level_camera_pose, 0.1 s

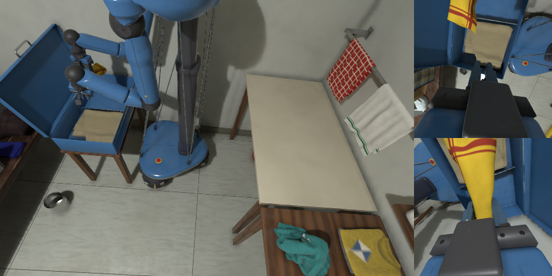R -617 838 1006, 0 100 0, -98 0 20, 38. L -549 806 794, -25 91 34, 97 26 0, 14. Base. Camera 1215, 8 81 58, 99 -10 0
R346710501500600500402500520038 L363701449475591534597526500014 B500500500

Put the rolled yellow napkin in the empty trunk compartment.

R346709501500600500402500520034 B501495488
